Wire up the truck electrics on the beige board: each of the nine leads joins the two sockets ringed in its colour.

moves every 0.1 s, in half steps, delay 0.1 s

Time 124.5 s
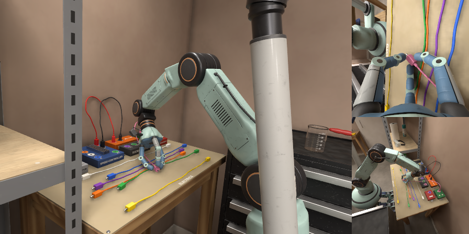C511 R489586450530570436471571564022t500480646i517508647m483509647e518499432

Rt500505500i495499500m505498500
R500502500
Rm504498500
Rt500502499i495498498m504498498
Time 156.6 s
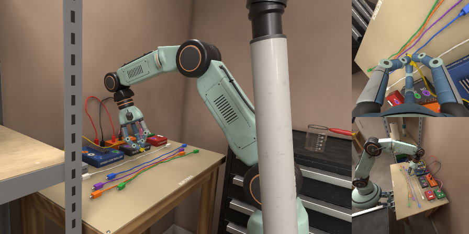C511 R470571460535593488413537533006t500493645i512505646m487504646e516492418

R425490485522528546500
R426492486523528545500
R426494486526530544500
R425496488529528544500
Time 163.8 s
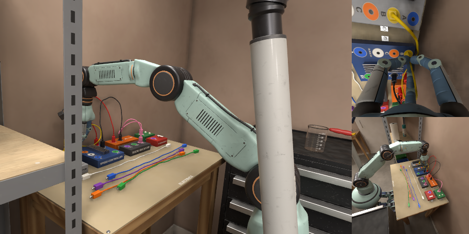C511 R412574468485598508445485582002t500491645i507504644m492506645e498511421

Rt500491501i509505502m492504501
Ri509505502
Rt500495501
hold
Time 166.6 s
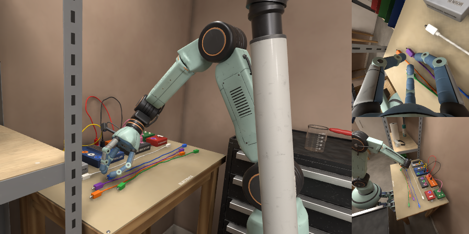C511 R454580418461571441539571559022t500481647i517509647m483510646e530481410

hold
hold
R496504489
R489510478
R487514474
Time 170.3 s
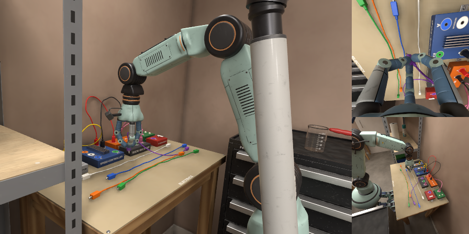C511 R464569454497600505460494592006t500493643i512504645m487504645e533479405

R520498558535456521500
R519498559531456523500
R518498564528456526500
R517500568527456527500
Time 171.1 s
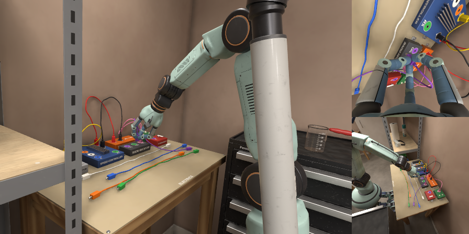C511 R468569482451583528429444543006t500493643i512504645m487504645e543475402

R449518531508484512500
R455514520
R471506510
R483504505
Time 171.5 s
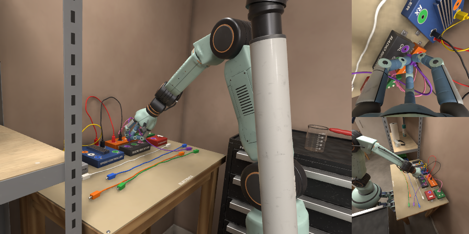C511 R458572488443578527429437533006t500493643i512504645m487504645e538478410

hold
hold
R500500500
hold
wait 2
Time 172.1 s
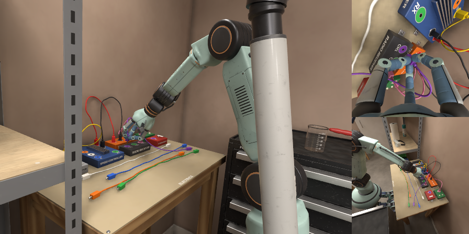C511 R457572489443578527430437533006t500493643i512504645m487504645e536479411

R500508497
R501514496
R503514497
R501512498
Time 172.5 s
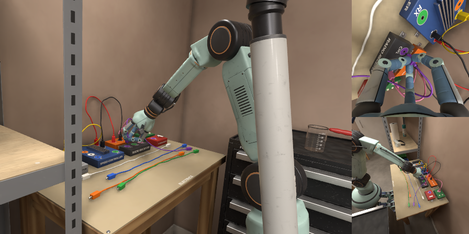C511 R457575488443578527430437533006t500493643i512504645m487504645e536479411

R500510500
R500510500
R500508500
R500508500
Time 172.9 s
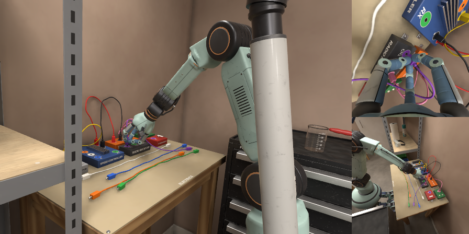C511 R457576488443578527430437533006t500493643i512504645m487505645e535480412

R497512500
R497512500
R499510502
hold
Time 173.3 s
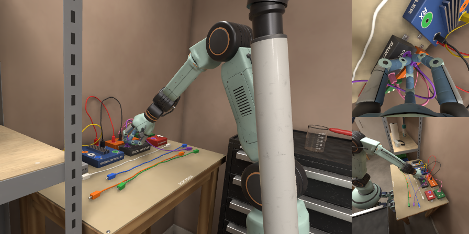C511 R457577488443577527430437533006t500494643i512505645m488505645e535480413

Rt500507496i481491489
hold
R497508500t500505497i486493492m514493492
R497504500t500502499i495498498m505497498
R500500500500500500500t500499500i501500500m499500500
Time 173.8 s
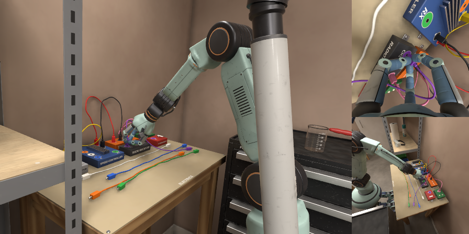C511 R457577488443577527430437533006t500494643i512505646m488505646e535480413

R500500500t500497500i503502500m498502500
Rt500495500i504502500m496502500
Rt500490502i505504500m495504500
Rt500490503
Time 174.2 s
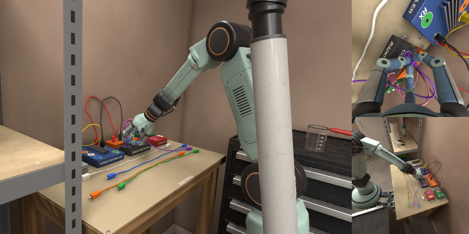C511 R457577488443577527430437533012t500491643i515506646m485507646e535480412

Ri502503501m499502501
R498498499498498499500t500496502
R494492501495498488500t500498501m501501500
R493484502489500476500
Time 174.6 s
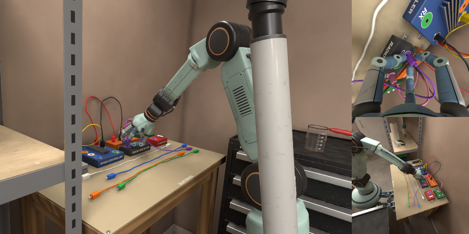C511 R457577488443578527429437533024t500481646i518510647m482510647e535480412

R489482504482500462500t500499500
R486484507478500448500
R487484510477502443500t500505500i495497500m504498500
R490490510481504448500t500505500
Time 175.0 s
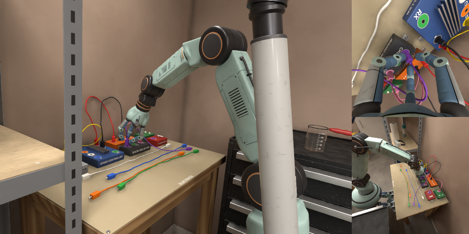C511 R455574488466593516415463538025t500480646i518510647m482510646e529484417

R492496506486502463500t500505500i495497499m508495500
Rt500505500i494497499m504497500
Rt500505500m504497500
R501498498500500500500t500502499i496498499m503498499
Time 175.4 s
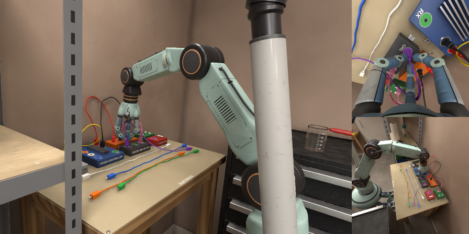C511 R454573490493600506410491542012t500486647i513507646m488507647e519494425

Rt500511494i486492491m515491491
Rt500504498i495497497m505497497
Rt500506497i493496496m507496496
Rt500503499i496498498m504498498
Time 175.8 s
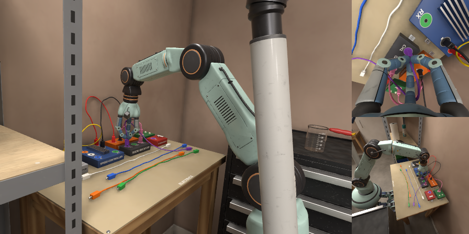C511 R454572489493600506410492542002t500490645i508504645m493504645e519494425

R501500498
R504500498
R504502498
R503506500
R503510500
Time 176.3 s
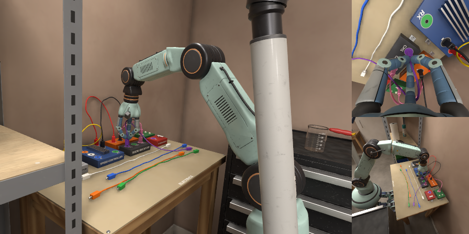C511 R455572489493600506410491542002t500490645i508505645m493504645e519493425

R501514498t500503499
R500520500
R499524502
R499528502
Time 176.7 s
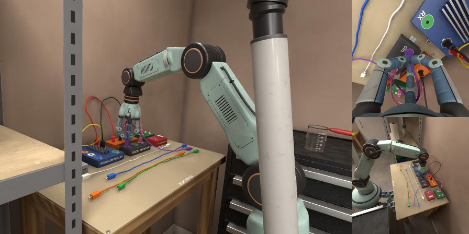C511 R455573489493600506410491542002t500490645i508504644m493504644e519493424

R497528503
R499524502t500505498i495497498m505498498
R499516502i494497498m506497498
R498506499t500506497i493496497m507496497
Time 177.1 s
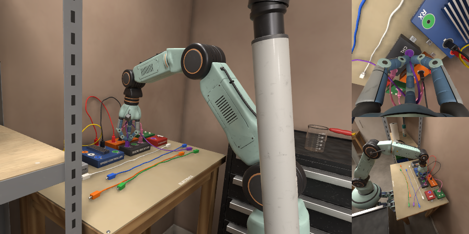C511 R455574489493600507410491542002t500490645i508504644m493504644e519494425

R498500499t500507497i492495496m508496496
R498496499t500506497i493496496m507497496
R498494499t500500499i499500499m500500499
R500494500t500493501i506504502m494504502
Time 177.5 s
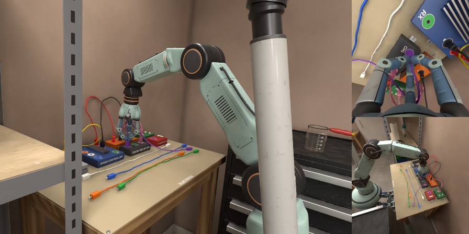C511 R455574489493600506410492542002t500491645i508504645m492504645e519493425

R500494500t500491501i509505502m491506502
Rt500491501i509505502m491506502
Rt500496501i505503501m495503501
hold
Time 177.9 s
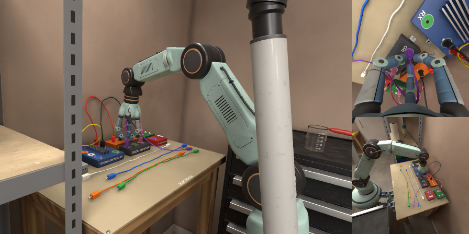C511 R455573489493600506410491542018t500482646i515508646m485508646e519493425

Rm499501500
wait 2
R500496500
R501488498
R511474499
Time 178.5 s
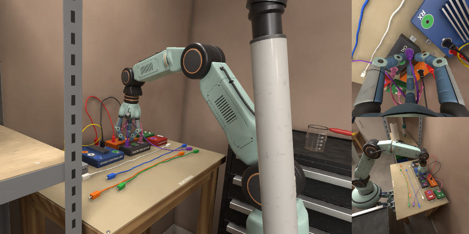C511 R455573489493600506410491542023t500481647i516510647m483510646e519493424

R525462497498498499500
R546456501496490492500
R562460509494482485500
R574474520492472475500m500499500
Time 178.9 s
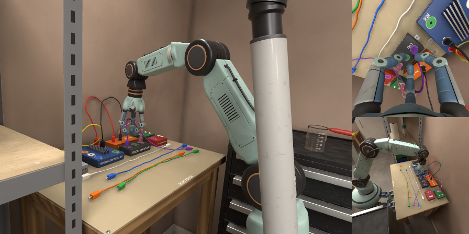C511 R461565489495600505408494539023t500481647i516510647m483510647e523490423

R582490526490462468500
R582504529490458461500
R581512530493456458500m501500500
R577518529497456459500
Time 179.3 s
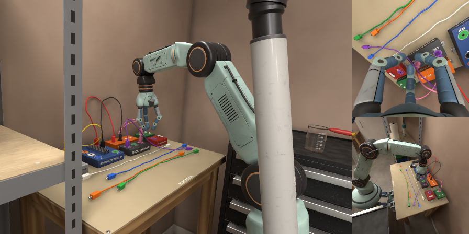C511 R479562494517599500402517514022t500481647i516510647m483509646e523492427

R575522528500456459500
R575526528504454457500
R574532530509456458500
R572536528512458463500
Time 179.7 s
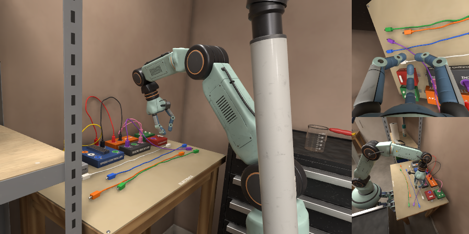C511 R497566500544589510413545483022t500481647i516510647m484510646e522493428

R571540527512460466500
R559542523512468473500
R544542518510476482500
R530538511506486489500
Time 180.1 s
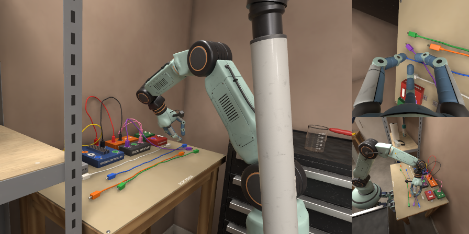C511 R512574507559575530434566466022t500481647i516510647m484510646e524491425

R518530507502494494500
R507518504
hold
R500500500
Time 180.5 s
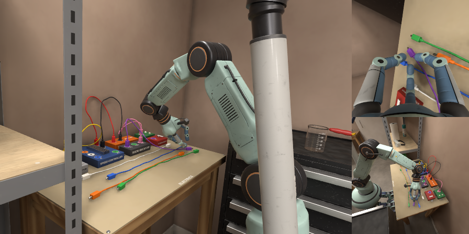C511 R516580509561571536440571463022t500481647i516510647m484510646e524491426

hold
hold
R508504506500506500500
R517508514500514500500
R520514516500518500500
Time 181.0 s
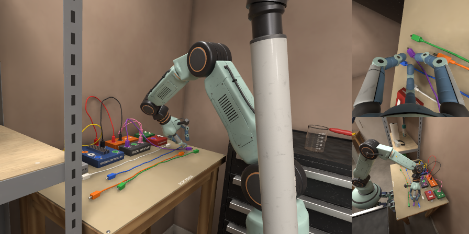C511 R518580510562571534438571465022t500481647i516510647m484510646e524493428

R517518514502518501500
R512520510503514500500
R511520506
R506518502500502500500
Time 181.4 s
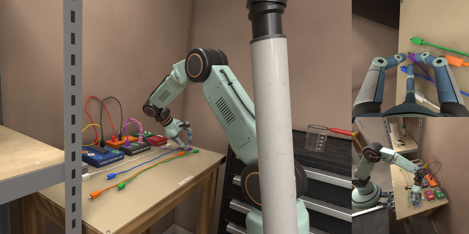C511 R521584512565571528435571473022t500481647i516510647m484510646e523496432

R502512501t500505500i496497500m504498500
R502508501
Rt500502500i499499500m501500500
R500502500t500505497i494497497m506497497
